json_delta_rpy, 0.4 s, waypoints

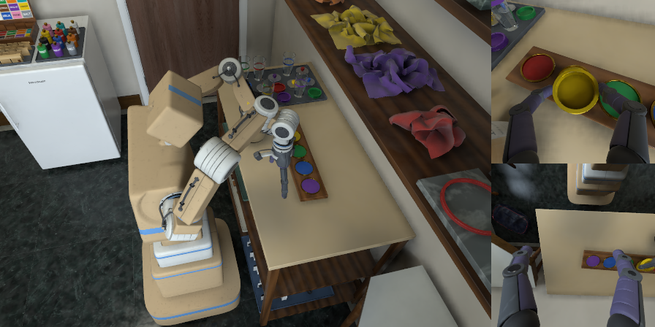R 368 -181 307, 0 0 -100, 0 100 0, 126, tips 0 -74 146, 0 74 147. L 554 229 70, 69 30 -66, 39 -92 -1, 67, tips 0 46 146, 0 -37 147. Base. Camera 94 -825 1205, 16 62 -77, 97 -22 2

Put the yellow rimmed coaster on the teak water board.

{"right": {"index": {"index_x": 0.0, "index_y": -0.1, "index_z": 0.0}}, "left": {"position": {"x": -0.2, "y": 0.2, "z": -2.6}, "rotation": {"roll": -0.1, "pitch": 0.0, "yaw": -0.1}, "grip": 0.42, "thumb": {"thumb_x": 0.0, "thumb_y": -15.5, "thumb_z": -1.1}, "index": {"index_x": 0.0, "index_y": 22.0, "index_z": -4.0}}, "base": {"forward": 0.0, "left": -0.1, "turn_left": 0.0}}
